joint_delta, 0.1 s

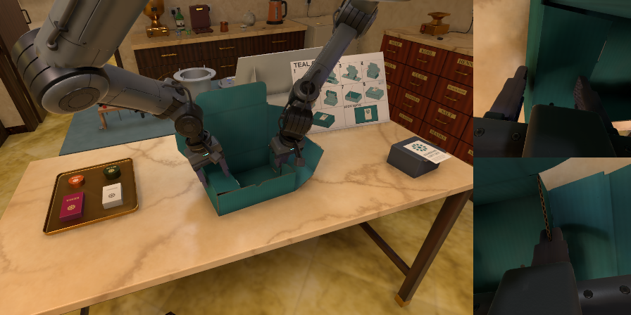R joints 36 30 -110 96 -19 -70 143, 261 -128 853, 36 -14 -92, -35 -94 0, 2. L joints 42 31 -91 85 -51 -24 109, 329 93 881, -8 -23 -97, -35 -91 24, 60. Torso joints 673. Base. Camera -209 485 1402, 61 -55 -57, -69 -72 -4

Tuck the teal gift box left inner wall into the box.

R500499496496501503499498 L488501456518607412468486
